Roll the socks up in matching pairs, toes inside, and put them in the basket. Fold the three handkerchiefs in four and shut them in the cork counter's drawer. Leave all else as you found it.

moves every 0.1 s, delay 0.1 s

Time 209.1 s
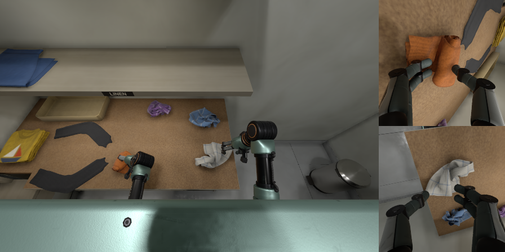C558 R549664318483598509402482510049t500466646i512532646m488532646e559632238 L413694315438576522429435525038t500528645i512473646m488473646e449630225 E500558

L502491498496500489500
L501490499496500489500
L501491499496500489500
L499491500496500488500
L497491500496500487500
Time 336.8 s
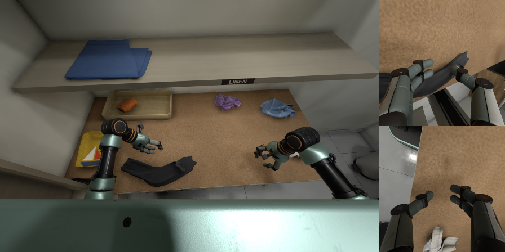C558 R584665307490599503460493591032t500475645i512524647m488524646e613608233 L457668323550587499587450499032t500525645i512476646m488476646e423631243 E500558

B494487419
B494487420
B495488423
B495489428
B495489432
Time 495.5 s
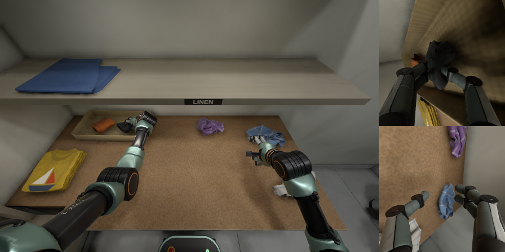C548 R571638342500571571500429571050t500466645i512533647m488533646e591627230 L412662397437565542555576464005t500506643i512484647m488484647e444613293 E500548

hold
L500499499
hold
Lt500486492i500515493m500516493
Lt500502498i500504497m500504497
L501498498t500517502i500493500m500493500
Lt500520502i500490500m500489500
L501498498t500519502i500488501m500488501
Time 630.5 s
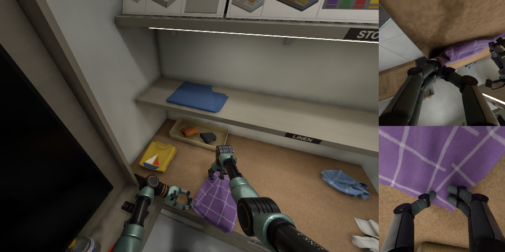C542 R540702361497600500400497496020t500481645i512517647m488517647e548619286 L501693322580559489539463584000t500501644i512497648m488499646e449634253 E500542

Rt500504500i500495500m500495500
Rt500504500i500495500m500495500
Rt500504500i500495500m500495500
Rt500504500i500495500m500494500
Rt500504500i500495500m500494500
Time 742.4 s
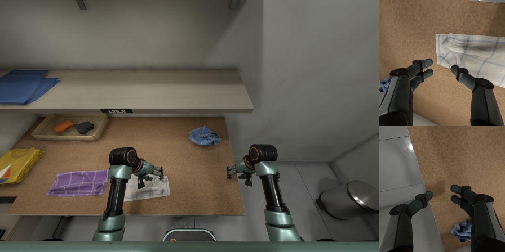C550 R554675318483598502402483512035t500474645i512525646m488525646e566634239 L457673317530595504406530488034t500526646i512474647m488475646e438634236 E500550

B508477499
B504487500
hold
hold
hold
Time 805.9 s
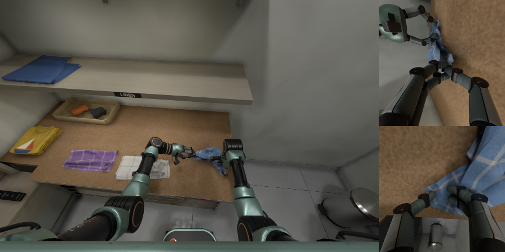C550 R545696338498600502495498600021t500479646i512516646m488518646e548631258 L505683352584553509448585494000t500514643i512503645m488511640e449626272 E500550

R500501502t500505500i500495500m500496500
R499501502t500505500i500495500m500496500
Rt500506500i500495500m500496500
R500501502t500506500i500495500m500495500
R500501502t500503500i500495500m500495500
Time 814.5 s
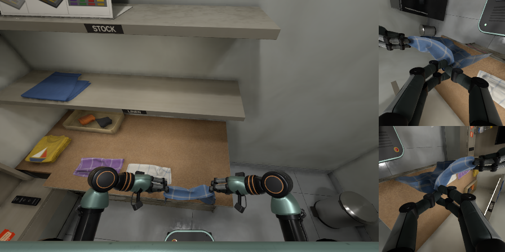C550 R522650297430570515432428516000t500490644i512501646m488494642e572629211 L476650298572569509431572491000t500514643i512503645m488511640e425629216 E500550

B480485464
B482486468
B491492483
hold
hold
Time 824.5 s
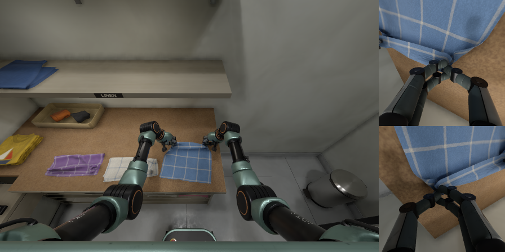C550 R525685374464590526409460513000t500490644i512501647m488494642e550622279 L475685374537589526408539497000t500513642i512503646m488511640e448622280 E500550

R501500516503500499500 L499500515503499502500
R501500509 L500499509
L500499502501500500500
hold
R500498498
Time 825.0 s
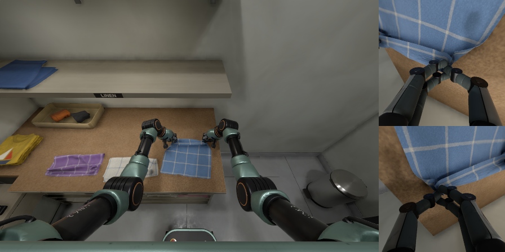C550 R525685378465589529409461512000t500490644i512501647m488494642e550620283 L475685379536589528408538498000t500513642i512503646m488511640e448619283 E500550

hold
hold
R499498494499501500500 L498498495499501501500
R498497488498501501500 L497497491497502501500
R497497484497501502500 L497497489496502501500
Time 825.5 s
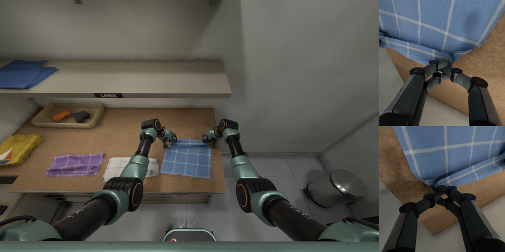C550 R524685377465589528409460513000t500490644i512501647m488494642e550620282 L474685378536589527407537498000t500513642i512503646m488511640e448620283 E500550

R498496484497501502500 L498496490497502501500
R497497485497502502500 L498496490497502502500
R497497486498502501500 L498497490496502502500
R497497485497501501500 L498497490496502501500
R497497485497501502500 L497497490496502501500
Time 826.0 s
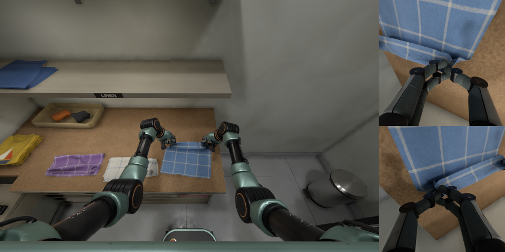C550 R523684370463590525411458517000t500490644i512501647m488494642e549624276 L473684373534592520406535499000t500513642i512503646m488511640e448621282 E500550

R497497485497501502500 L497497489496503501500
R497497485497501502500 L498497489496503501500
R497497485497501502500 L498497490497502501500
R497498485498501502500 L498497490497502502500
R498500486498501502500 L498500489497501502500
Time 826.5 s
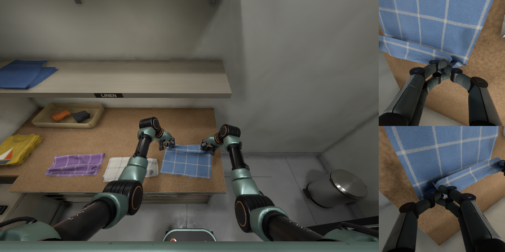C550 R521683362460589521413456522000t500490644i512501647m488494642e548627270 L472683367533594512406533501000t500513642i512503646m488511640e448621281 E500550

R498503488498500501500 L498503488497501501500
R498505488498500501500 L498505488497500501500
R498505488498500501500 L497504489497500501500
R498505488498500502500 L498505488497500501500
R498505488498500502500 L498505488497500501500
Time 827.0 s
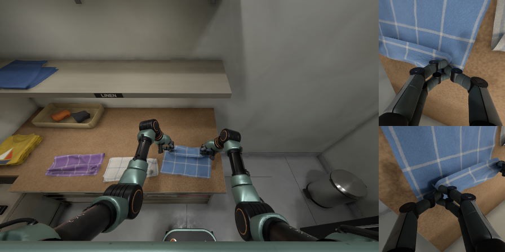C550 R520686356458589517414455524000t500490644i512501647m488494642e547628266 L471686362531595506405531500000t500513642i512503646m488511640e448623278 E500550

R499505488498500501500 L498505488497500501500
R498505488498500501500 L498504488497500501500
R498505489498500501500 L497505488497500501500
R498505489498500502500 L497505489497500501500
R498505489 L498505489
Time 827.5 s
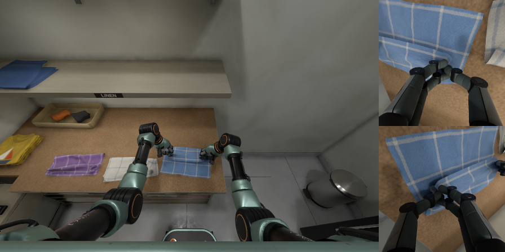C550 R519689350455588514415453525000t500490644i512501647m488494642e547630262 L469689356529596501404529498000t500513642i512503646m488511640e448624276 E500550

R499504489 L499504490
R499503490500499501500 L499503490500500501500
R499504490 L498503490
R499504490501500501500 L498504490
R498503490 L498504490
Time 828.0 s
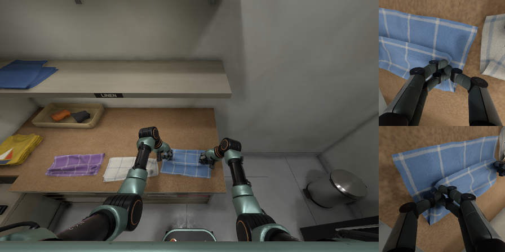C550 R518691346454588513416452525000t500490644i512501647m488494642e547631259 L469691352528596500404528498000t500513642i512503646m488511640e448626273 E500550

R498504490500500502500 L498504490500500501500
R499504491 L498503490
R500503490 L499502490
R499501490 L499501491
R499500491501500500500 L499500491
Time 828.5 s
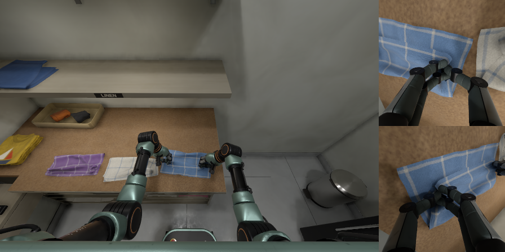C550 R517693341452587514417450525000t500490644i512501647m488494642e547632254 L468693347528596500404528498000t500513642i512503646m488511640e448628268 E500550

R499500490 L499500491
R499500491 L499500490
R499500491 L499500490
R500500490 L499500491
R500500491 L499500490
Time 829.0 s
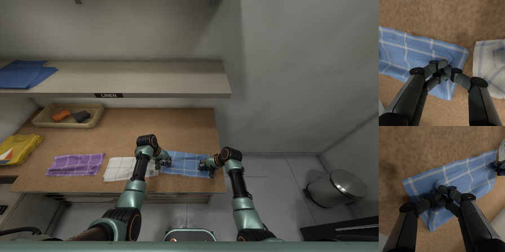C550 R517694337452587515417450525000t500490644i512501647m488494642e546633249 L467694343528596500404528498000t500513642i512503646m488511640e448630263 E500550

R499500491 L499500490
R499500491 L499500491
hold
L500500497
R500499499 L500500499
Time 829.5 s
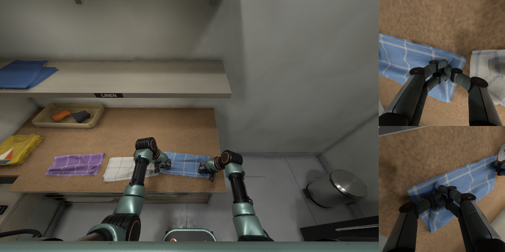C550 R516694333452587515417450525000t500490644i512501647m488494642e545633246 L467694339528596500404528498000t500513642i512503646m488511640e448631260 E500550

hold
hold
hold
R500498499500500502500 L500498499500500499500
R500497500501500505500 L500497499500500497500
R501496500502500506500 L500496499501500496500
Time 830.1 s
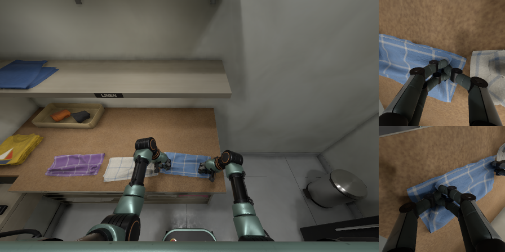C550 R516694333451586515418448525000t500490644i512501647m488494642e546633246 L467694339529596500404529498000t500513642i512503646m488511640e448631260 E500550

R501497500502500505500 L501496499501500496500
R499499500501500503500 L502498499
R497501500 L502501499
R497502500 L502502499
R497502500 L502503499
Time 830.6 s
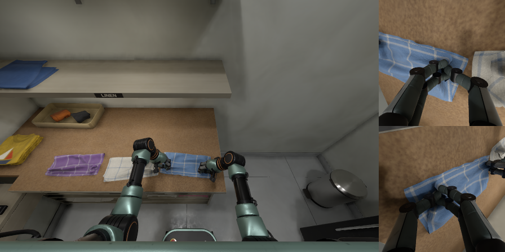C550 R515694334445582516421443524000t500490644i512501647m488494642e548633245 L468693339533594501406533498000t500513642i512503646m488511640e446631259 E500550

R497501500 L503503499
R497501500 L503503499
R497502500 L502502499
R497503500 L502503500
R498501500
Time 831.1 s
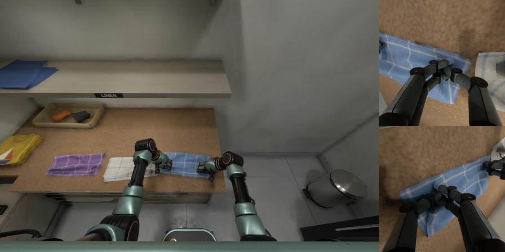C550 R514695334445582516421443524000t500490644i512501647m488494642e547633246 L469695339533594501406533498000t500513642i512503646m488511640e447631259 E500550

hold
hold
hold
R501499499t500517491i500485491m500496497 L499499498500500501500t500487494i500511492m500502498
R503499498500500499500t500503497i500502497m500511502 L498499498t500498499i500494498m500486504
R504498497500500498500t500487501i500517499m500526504 L498499498500500502500t500510503i500479501m500476506
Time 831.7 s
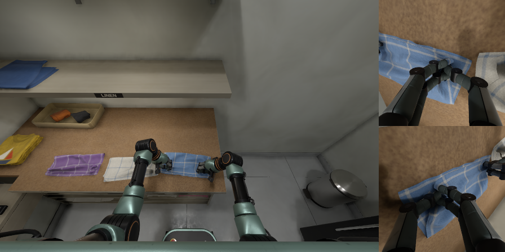C550 R514695334446582516421443524000t500490644i512501647m488495642e547633246 L469695339532595501405532498000t500512642i512503645m488510641e447631259 E500550

R504498497499500497500t500482502i500523500 L498499498500500502500t500514504i500474502m500471506
R503498497499500497500t500482503i500523501m500523503 L498498498500500502500t500515503i500477502m500478504
R503499497t500485502i500513501 L497500498500500502500t500514503i500487501m500484502
R504500497499500498500t500486502 L497501498500500502500t500512502i500495500m500491500
R504501497499500497500t500487502 L497501498499500502500t500512502
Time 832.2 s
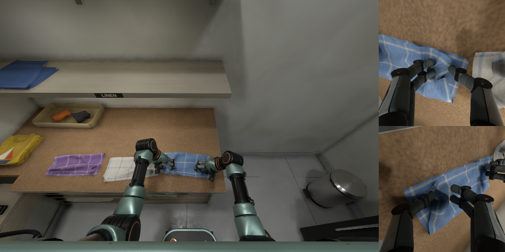C550 R515694334449584516419446524030t500478644i512526646m488524646e547633246 L468695339529596501404529498028t500522644i512476647m488479647e448631259 E500550

R504501497499500497500t500487502 L497502498499500502500
R504502497499500497500t500488503 L497502497500500502500t500511502
R504502497499500497500t500488503 L496502497500500502500
R505501496499500497500t500488503 L497502497499500502500
R505501496t500488503 L497502498499500502500t500509503
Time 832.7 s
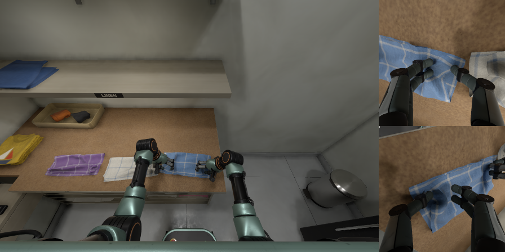C550 R518693333453587515416451525035t500474645i512526647m488526646e546633245 L466694339525597501403525498034t500526644i512475647m488476646e449631259 E500550

R504502496498500498500 L497501498499500502500t500502501i500502500m500501500
R504502496498500497500 L497501497500500502500t500497500i500505499m500504499
R504502497499500497500 L497501497500500502500t500496499
R504501496499500498500 L497500497m500503500
R505500496499500498500 L498499498500500501500t500499500
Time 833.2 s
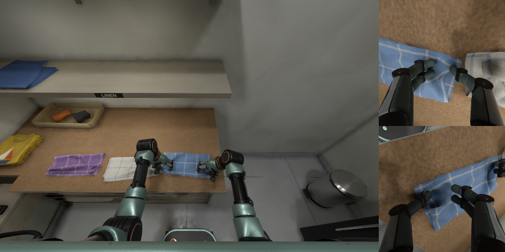C550 R519693332457589514415454525037t500472645i512526647m488526646e545633245 L465695338522598501402522498027t500523644i512479646m488479645e450631258 E500550

R504498497 L499495499500500501500t500500501
R503495498 L500492499t500504501i500495501m500496501
R502492499t500495501 L500490500
R502491499t500499500 L499490499i500496501
R501490499t500506499 L499490499m500498500
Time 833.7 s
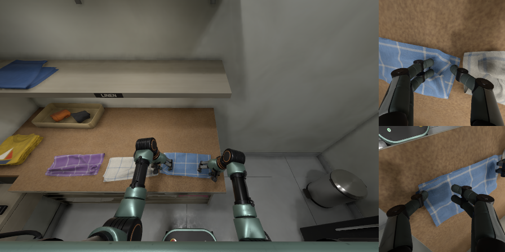C550 R521690331458590513414456526045t500464647i512526647m488526646e545633244 L464691337521598500402521498033t500526645i512475647m488476647e449631257 E500550

R502490498500500499500t500508498 L498491498
R509489495499499498500t500507499 L494489496500499501500
R516489491499499496500t500504499 L488488492
R520489489499498495500 L485487490500499502500
R520490488499498494500t500501500 L486487490500499502500
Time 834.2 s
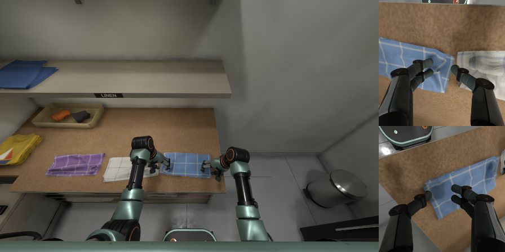C550 R525685329461592512412460525037t500472646i512526647m488526646e546633243 L461687335520598501402520497034t500526645i512475647m488475647e448632256 E500550

R520489489498498494500 L485486490500499502500
R520489489498499495500 L485487490
R520489489499499495500 L486488491500499501500
R520489488499498494500 L485488491500498502500
R520489488498498494500 L485487489
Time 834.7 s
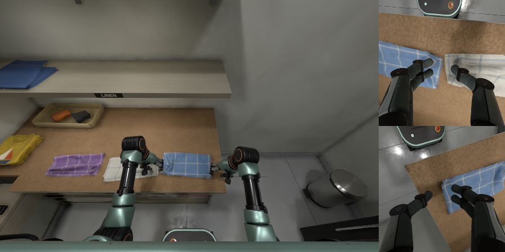C550 R536680323470595508408469524037t500473646i512526647m488526646e551634240 L453680331517599501402517495034t500526645i512475647m488475647e443633252 E500550

R520489489498499495500 L486487490499499502500
R520489489499499495500 L486487490499499502500
R519490490499498495500 L486488491500499502500
R511494493 L491492494
R504497497
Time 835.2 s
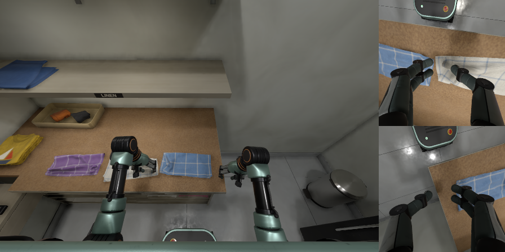C550 R546675318479598505405479521037t500473646i512526647m488526646e558634237 L445674326514599501401514493034t500526645i512475647m488475647e437634248 E500550

R500499499500500499500 L500499499
hold
hold
hold
B496504500
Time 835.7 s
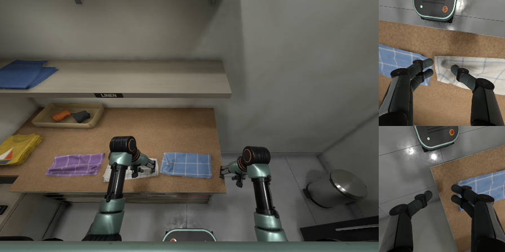C550 R547675318480598505404479521037t500473646i512526647m488526646e558634237 L445674326514599501401514493034t500526645i512475647m488475647e436634248 E500550

B490511500
R499498498500500500500 B483519500
B477527500
B471534500
B466540500
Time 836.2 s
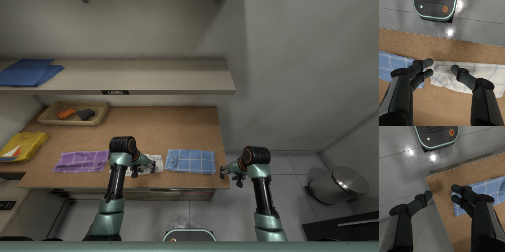C550 R546675317480598505405479521037t500473646i512526647m488526646e557634236 L445673326514599501401514493034t500526645i512475647m488475647e435634247 E500550

B461545500
B457550500
B455552500
B454553499
B454554499
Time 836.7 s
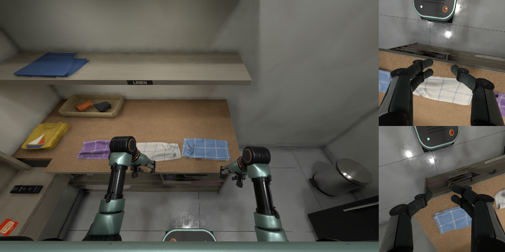C550 R547675317480598505405479521037t500473646i512526647m488526646e561634239 L445674326514599501401514493034t500526645i512475647m488475647e439634250 E500550

R500500500 B454553500
B457550500
B460546500
B465541500
B468536500
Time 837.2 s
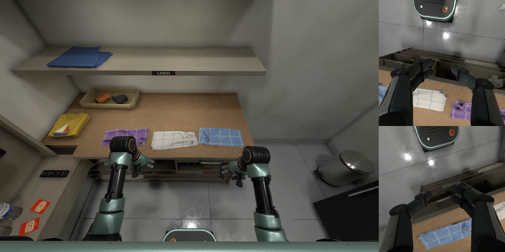C550 R547675318480598505404480521037t500473646i512526647m488526646e559634238 L446674327514599501401514493034t500526645i512475647m488475647e437634249 E500550

B475529500
B481522500
B488514500
B494506500
hold
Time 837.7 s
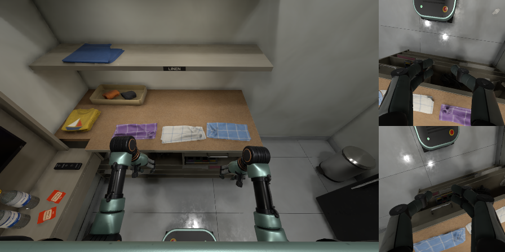C550 R547675318480598505404480521037t500473646i512526647m488526646e560634239 L446674327514599501401514493034t500526645i512475647m488475647e438634249 E500550

hold
hold
hold
hold
hold
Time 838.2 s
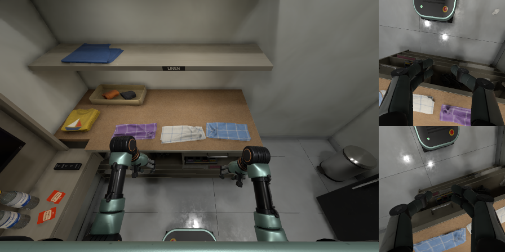C550 R547675318480598505404479521037t500473646i512526647m488526646e558634237 L445674326514599501401514493034t500526645i512475647m488475647e436634248 E500550

hold
hold
hold
R500502499 L500502499
R500507499e500508500 L500507499e500508500
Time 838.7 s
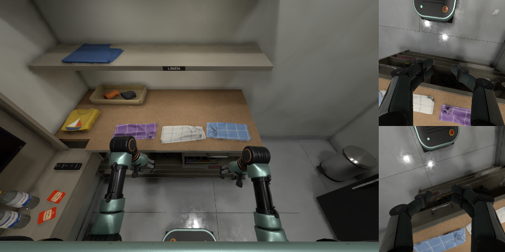C550 R547675318480598505405479521037t500473646i512526647m488526646e558634237 L445674326514599501401514493034t500526645i512475647m488475647e436634248 E500550

R500514498e500516501 L500514498e500516501
R500519499e500522501 L500519499e500521501
R500523500e500521500 L500523500e500521500
R500525500e500521500 L500525499e500521499
R500523499e500521500 L500522499e500521499
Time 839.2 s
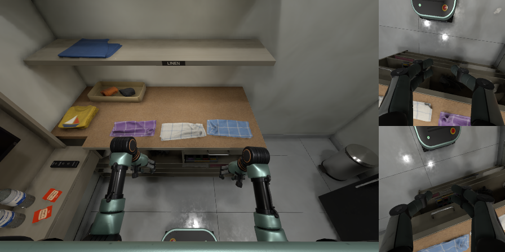C550 R547676318480598505405479521037t500473646i512526647m488526646e558634237 L445675326514599501401514493034t500526645i512475647m488475647e436634248 E500550

R500520498e500521500 L500520499e500521500
R500521498e500522500 L500520499e500522501
R500521499e500522500 L500521499e500522500
R500521499e500522501 L500521499e500522500
R500520499e500521501 L500521499e500521501
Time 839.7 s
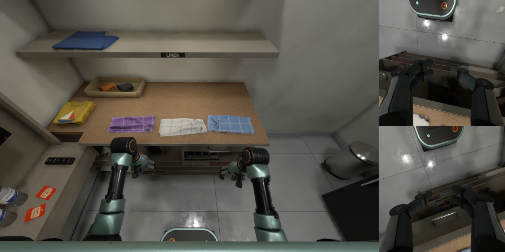C550 R547676318480598505405479521037t500473646i512526647m488526646e558634237 L445675326514599501401514493034t500526645i512475647m488475647e436634248 E500550

R500520499e500521501 L500521499e500521501
R500520499e500521501 L500519499e500521501
R500521499e500522501 L500520499e500522501
R500521499e500522501 L500521499e500522501
R500520500e500522501 L500521500e500522501
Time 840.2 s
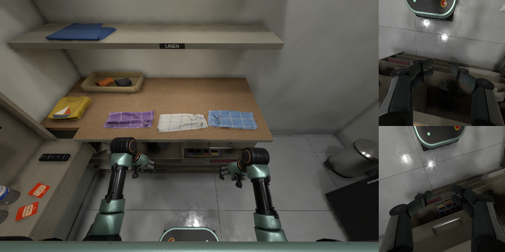C550 R547676318480598505404479521037t500473646i512526647m488526646e558634237 L445675326514599501401514493034t500526645i512475647m488475647e436634248 E500550

R500520500e500522501 L500520500e500521501
R500518499e500521501 L500517499e500521501
R500514499e500521502 L500513499e500521502
R500507499e500513502 L500507499e500513502
hold
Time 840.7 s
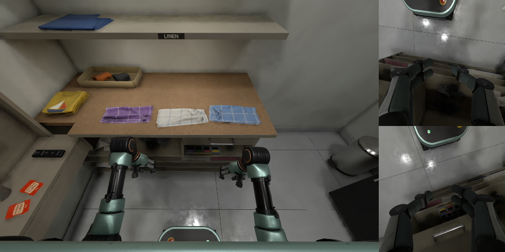C550 R547675318480598504404479521037t500473646i512526647m488526646e558633237 L445673326514599501401514493034t500526645i512475647m488475647e436633248 E500550

hold
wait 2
E500499
E500491
E500481
E500478
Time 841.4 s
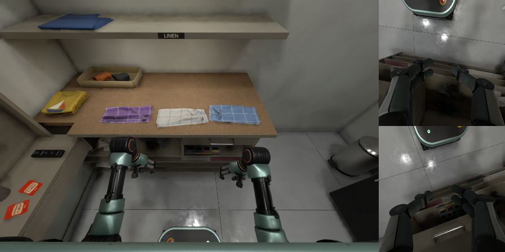C549 R547675318480598505405479521037t500473646i512526647m488526646e558634237 L445674326514599501401514493034t500526645i512475647m488475647e436634248 E500549

hold
hold
hold
hold
hold
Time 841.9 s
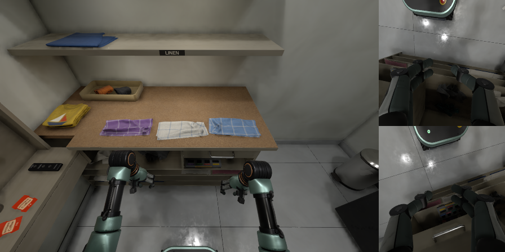C545 R547676317480598505405479521037t500473646i512526647m488526646e558636236 L445675325514599501401514493034t500526645i512475647m488475647e436635247 E500545

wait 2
R501502508504505503500t500501500
R503505516508509506500t500507498i500495499m500496499
R504506519510511507500t500504500i500497500m500497500
R504507519511512508500t500505499i500496500m500496500
R503507520511512508500t500511497i500491498m500491498
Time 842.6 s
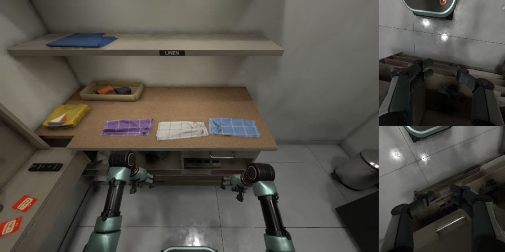C545 R547678324474595518410469530029t500477645i512523646m488523646e563635235 L445675325514599501401514493034t500526645i512475647m488475647e436635247 E500545

R503506519510511508500t500501500i500499500m500499500
R503506520510511507500t500497502m500501501
R503506520511512507500t500494502
R502507519511512507500
R502507519511511508500
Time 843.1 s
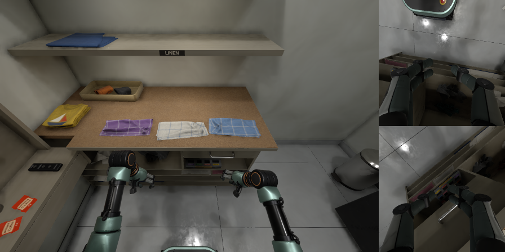C545 R549682335468585541423451541027t500478645i512521646m488522647e569635232 L445675325514599501401514493034t500526645i512475647m488475647e436635247 E500545

R502507520510511508500
R503507520510511508500
R503506520510512509500
R503505520509511511500
R503505520509511512500
